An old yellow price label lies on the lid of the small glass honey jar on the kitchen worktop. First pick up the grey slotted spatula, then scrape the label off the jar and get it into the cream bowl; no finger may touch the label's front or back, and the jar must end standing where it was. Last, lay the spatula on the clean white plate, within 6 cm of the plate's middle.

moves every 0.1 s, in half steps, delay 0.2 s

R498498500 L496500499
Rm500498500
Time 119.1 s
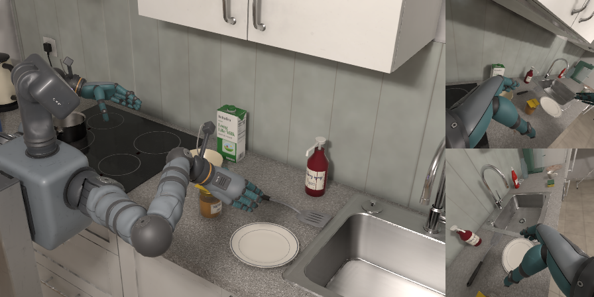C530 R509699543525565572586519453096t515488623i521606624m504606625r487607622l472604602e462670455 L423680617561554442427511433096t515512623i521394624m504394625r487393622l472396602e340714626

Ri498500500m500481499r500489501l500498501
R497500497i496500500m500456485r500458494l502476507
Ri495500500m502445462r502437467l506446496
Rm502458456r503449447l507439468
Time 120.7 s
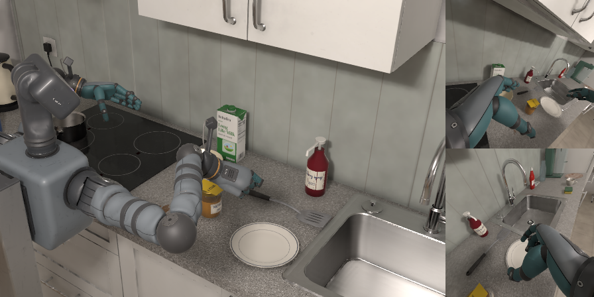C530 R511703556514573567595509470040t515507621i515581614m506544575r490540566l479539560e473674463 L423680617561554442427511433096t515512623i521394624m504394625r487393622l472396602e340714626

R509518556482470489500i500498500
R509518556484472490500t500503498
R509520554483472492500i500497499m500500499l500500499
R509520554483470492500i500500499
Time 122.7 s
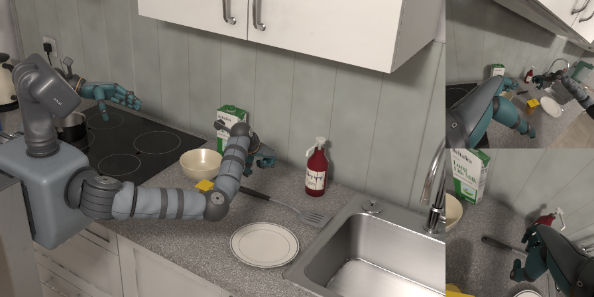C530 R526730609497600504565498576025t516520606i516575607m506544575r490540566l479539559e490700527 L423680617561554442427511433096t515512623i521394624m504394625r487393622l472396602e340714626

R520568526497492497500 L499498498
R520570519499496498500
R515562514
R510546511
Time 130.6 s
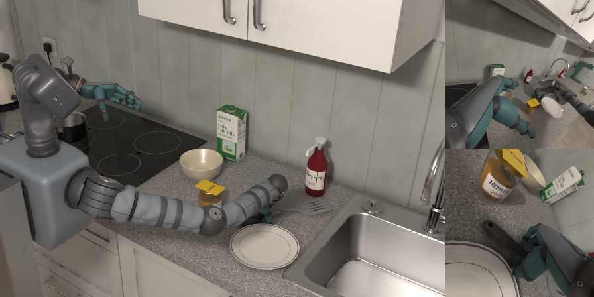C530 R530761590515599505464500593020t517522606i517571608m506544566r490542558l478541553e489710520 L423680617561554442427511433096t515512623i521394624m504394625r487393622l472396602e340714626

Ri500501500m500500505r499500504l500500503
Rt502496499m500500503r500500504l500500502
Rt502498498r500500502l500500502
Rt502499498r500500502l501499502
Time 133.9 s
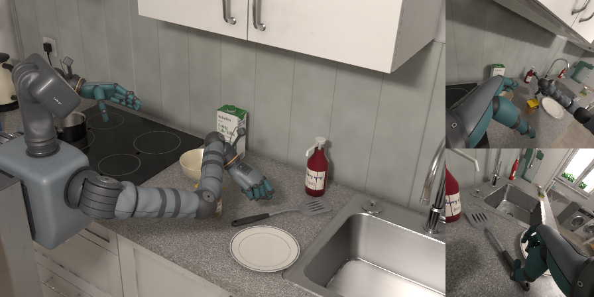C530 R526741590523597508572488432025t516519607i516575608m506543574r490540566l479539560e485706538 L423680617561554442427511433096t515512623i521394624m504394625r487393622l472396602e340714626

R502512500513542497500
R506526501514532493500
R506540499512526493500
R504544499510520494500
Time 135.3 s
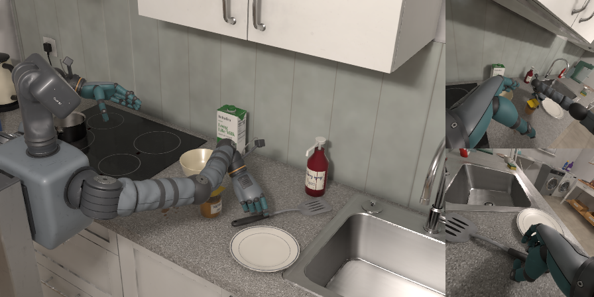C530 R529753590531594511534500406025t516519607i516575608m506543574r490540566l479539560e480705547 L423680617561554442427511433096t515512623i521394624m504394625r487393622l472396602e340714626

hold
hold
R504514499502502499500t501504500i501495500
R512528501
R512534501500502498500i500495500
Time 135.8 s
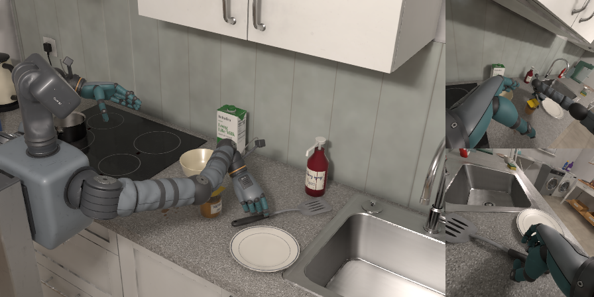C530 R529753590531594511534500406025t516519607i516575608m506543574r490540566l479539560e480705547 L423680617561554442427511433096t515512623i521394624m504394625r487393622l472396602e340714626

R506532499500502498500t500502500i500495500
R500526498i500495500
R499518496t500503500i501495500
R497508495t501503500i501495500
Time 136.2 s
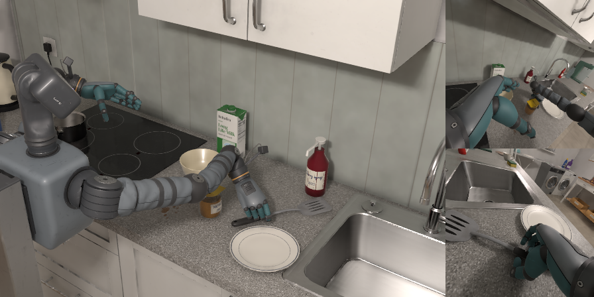C530 R532760591533594511532500405017t517523607i517568608m506543574r490540566l479539560e476707551 L423680617561554442427511433096t515512623i521394624m504394625r487393622l472396602e340714626

Rt501504500i501495500
R497506497t500504500i500495500r500500501
Rt500504500i499500500
Rt500504500i500501500
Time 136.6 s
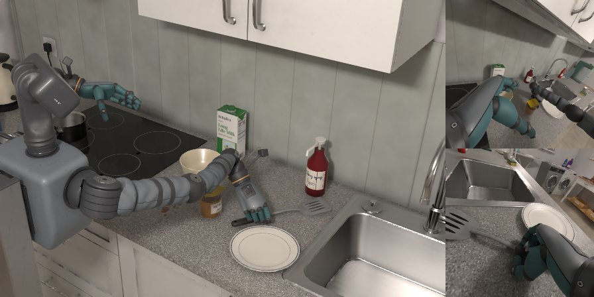C530 R532762591533594511532500405011t518527607i518562608m506543573r490540565l479539560e476707552 L423680617561554442427511433096t515512623i521394624m504394625r487393622l472396602e340714626

Rt500504500
Rt500504500
R497504495t500500499i500497499
R497494495t500502498i500495498m500500499r500500499l500500499
R497480495t501504497i501493497m500500497r500500497l500500497
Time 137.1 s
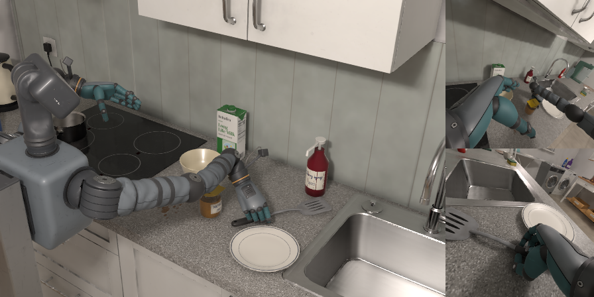C530 R532761591533594511532500405007t517532607i518563608m506543573r490540566l479539560e476707552 L423680617561554442427511433096t515512623i521394624m504394625r487393622l472396602e340714626

R497456495i501495498l501500497
R495436495m500500497r500500497e517472490
R492422490t500505498i501495498m500500497r500500497l501501497e522464485
R490414483m500500497
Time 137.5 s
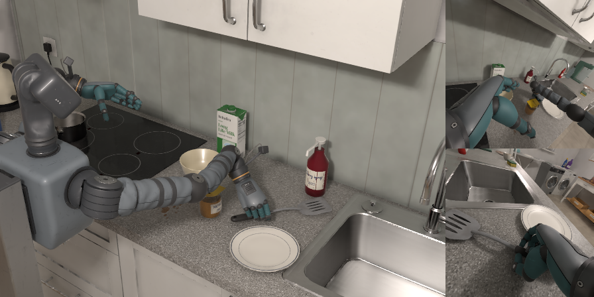C530 R532757591532594511532500405006t518531606i518561608m506543570r490540563l479539557e478706550 L423680617561554442427511433096t515512623i521394624m504394625r487393622l472396602e340714626

R484418480t500506498i501494497m500500497r500500497e523464473
R481430477m500500497r500501497l500500498e526438469
R480442472m500500497l500500498e525422473
R481454469r500501497l500500498e520434470
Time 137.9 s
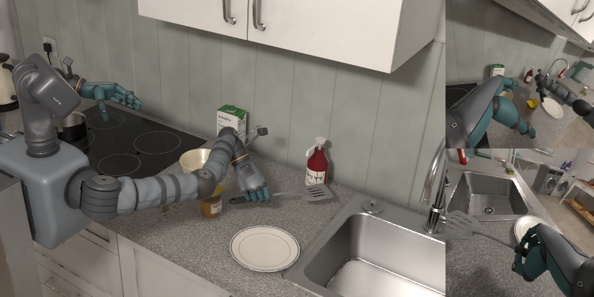C530 R530740588533594512532500405005t518532606i518561608m506543567r490540560l479540554e484698544 L423680617561554442427511433096t515512623i521394624m504394625r487393622l472396602e340714626

R482470473m500501498l500501498e510456478 Le502500500
Re502478492
Rm500501499r499501499
hold
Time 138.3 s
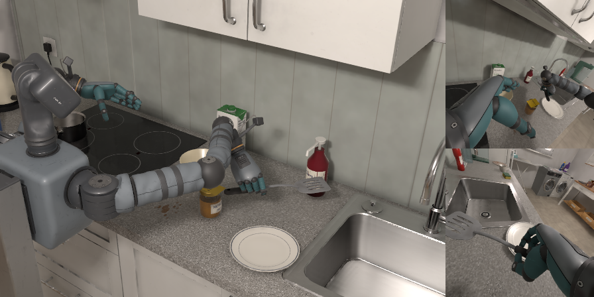C530 R526730583533594512532500405005t518532607i518561608m506544564r490541557l479540552e489684537 L423680617561554442427511433096t515512623i521394624m504394625r487393622l472396602e340714626

hold
R497498497
R497498495 Lt500498501i500502501m500502500r500502500l500501501
R497498489500494500500 Lt500493501i500507501m500508500r500508500l500505503
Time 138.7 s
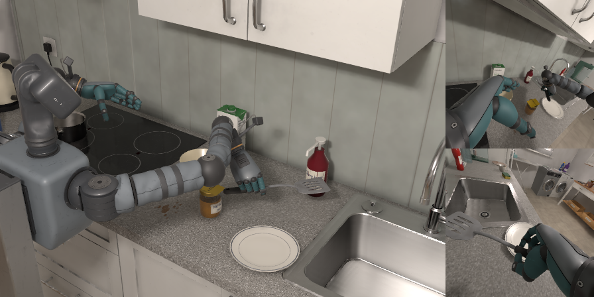C530 R526730583532594511532500405006t518532607i518561608m506545563r490542556l479541551e489684537 L423680617561554442427511433096t515512623i521394624m504394625r487393622l472396602e340714626

R493496480498484500500 Lt500493501i500508501m500501500r500506500l500504502
R489494469498474500500 Lt500489502i500506501m500505500r500508500l500506503
R485494459498468500500 Lt500498500i500501500m500502500r500501500l500501500
R486494457498466500500 Lt500497500i500503500m500505500r500505500l500502501
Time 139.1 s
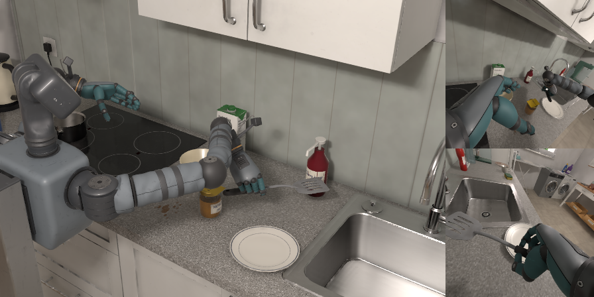C530 R525729580532594513540499408006t518532607i518561608m506545563r490542556l479541551e491683529 L423680617561554442427511433090t515505624i521402626m504398625r487400622l472401605e340714626

R490492458496466499500 Lm500505500r500503500
R497490462496464501500 Lt500497500i500501500m500501500
R502490466498464501500 Lt500482501i500508501m500505500
R506488468498464500500 Lt500499500i500501500m500501500
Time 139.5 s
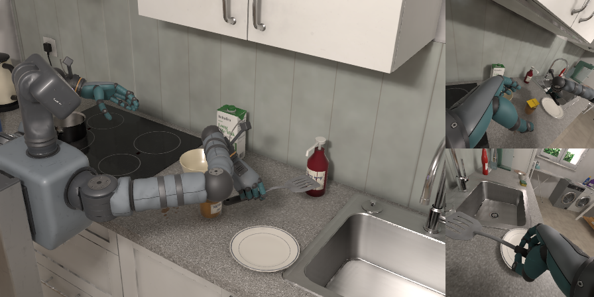C530 R523728571528594519562497422006t518532607i518561608m506545563r490542556l478541551e494683514 L423680617561554442427511433082t515501625i521405626m504403625r488405622l472405607e340714626

R507488471496466499500 Lt500491500i500505500m500504500
R511486472496466499500 Lt500509499i500496499m499500500
R514486475498464500500 L498500500m499500500
R516486475498464500500 L505510495503498503500m500499500
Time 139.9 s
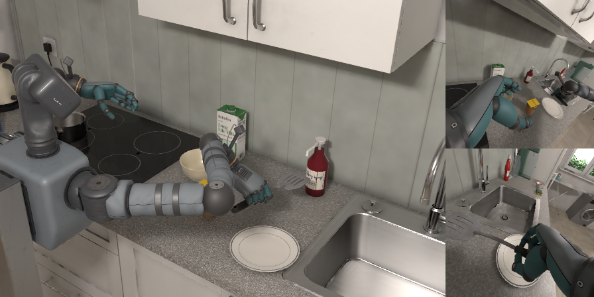C530 R524726565522595523581496441006t518532607i518561608m506545563r490542556l478541551e493683500 L423680617561554442427511433070t515493625i521409626m504406625r488405622l472404607e340714626

R518486478498464500500 L516524492506496508500
R520486478498464500500 L530538487509496513500
R521486481496466499500 L539548483512494517500
R523486483496466501500t499506497i501493497r500501500l500501500 L544554482514492520500
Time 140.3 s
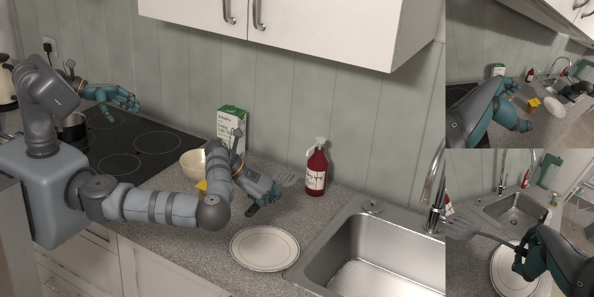C530 R528723560515595527594495466006t518532607i518561608m506545563r490542556l478541551e490684487 L426684616560558445427510432079t515500625i521406625m504406625r488405622l472404607e342714626

R522486485498464501500 L544556482514492520500
R522486485498464500500 L541554483514492520500
R522484485498464500500 L539554483516492520500
R521484489498464500500 L539552485516492520500
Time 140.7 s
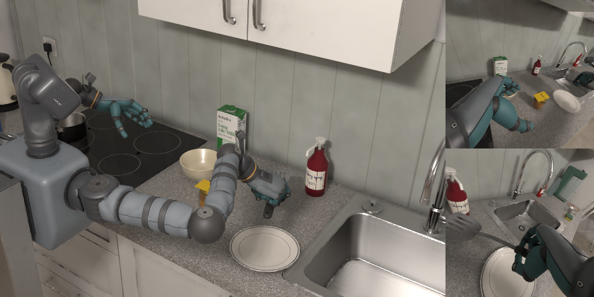C530 R534721557507596527600495492006t518532607i518561608m506545563r490543556l478542551e486685479 L436696612552572454430506429079t515500625i521406625m504406625r488405622l472404607e350713627

R521486491496464499500 L538550487514492520500e557498495
R521488491496464499500 L536548486513494522500e557498494
R521488491498464500500 L532546485513494522500e555496493
R518488492498464500500 L531544485516492520500
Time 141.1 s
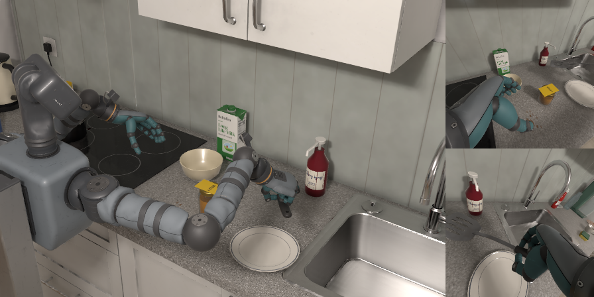C530 R539718554500597526598495519006t517532607i518561608m506545563r490543556l478542551e485684477 L445708610542584466433503426079t515500625i521406625m504406625r488405622l472404607e361712627

R517490496496464499500 L531544485516492520500
R515492498497464497500 L532542485516492520500e554482491
R513496499498464500500 L532540485514492518500e549472494
R512496501498464500500 L531542483511494515500e543468494
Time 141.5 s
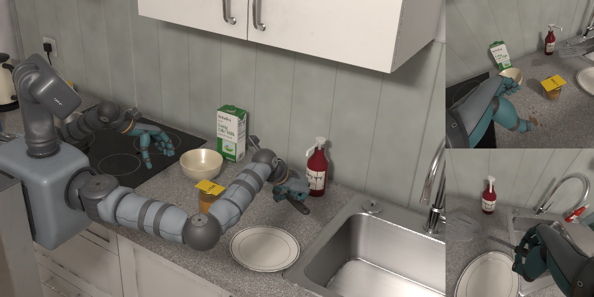C530 R543716553494597523591496542006t517532607i518561608m506545563r490543556l478542551e485684477 L452718607531592476436501423079t515500625i521406625m504406625r488405622l472404607e370711626

R510498502496464499500 L531544481509496513500e542476490
R507502504496464499500 L530542479506498508500e536484488
R505510505498464500500 L526538480e527488490
R500526508499468498500e513496532 L523534481e523488491
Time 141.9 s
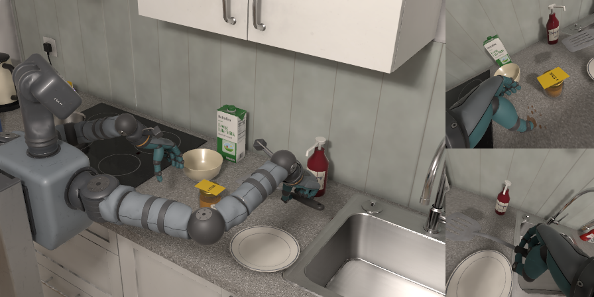C530 R547716553488598519576497565006t517532607i518561608m506545563r490543556l478542551e488683482 L459728604520597486440500420079t515500625i521406625m504406625r488405622l472404607e380705624

R494542509499474498500 L521532481e521490491
R490540508498482500500 L517526482e519494490
R489534503498488500500 L512518486500500500500e517504488
R491518502 L504510493e510506492
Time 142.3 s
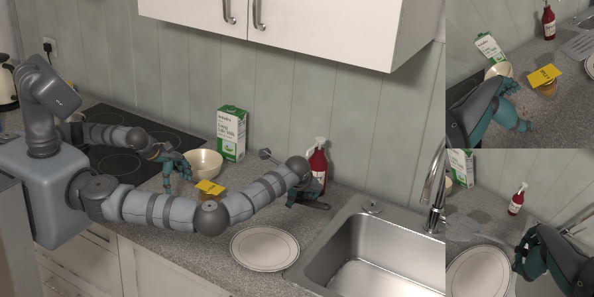C530 R548722555485598514558497581006t517532607i518561608m506545563r490543556l478542551e490683487 L465736600518597487440500420079t515500625i521406625m504406625r488405622l472404607e385703622

hold
hold
R494498499
hold
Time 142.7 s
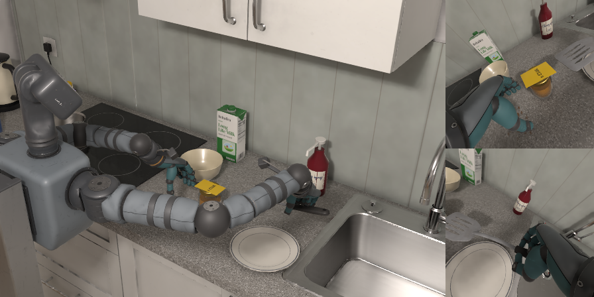C530 R547727555484598512554498584006t517532607i518561608m506545563r490543556l478542551e490684488 L467739598518597487440500420079t515500625i521406625m504406625r488405622l472404607e387703621

R496498499500500502500
hold
L496498499
L494498499
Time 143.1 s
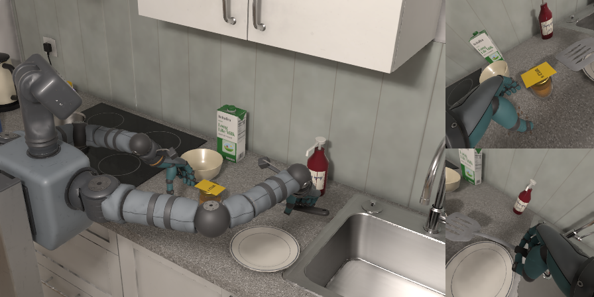C530 R546727555484598512554499584006t517532607i518561608m506545563r490543556l478542551e490684488 L467739598518597487440500420079t515500625i521406625m504406625r488405622l472404607e386703621

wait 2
R496498499
hold
R489498503500502498500 L500500500
R476498515500504498500 L505500497500498500500
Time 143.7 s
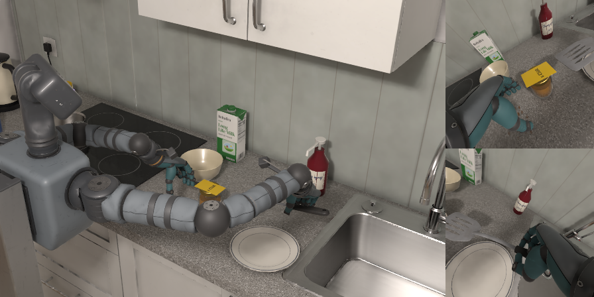C530 R546727555484598512554499584006t517532607i518561608m506545563r490543556l478542551e490684488 L467738598518597487440500420079t515500625i521406625m504406625r488405622l472404607e386703621

R468498523500506498500 L508500494
R468498521 L510500494
R473496516 L508500494
R481494510 L503498495
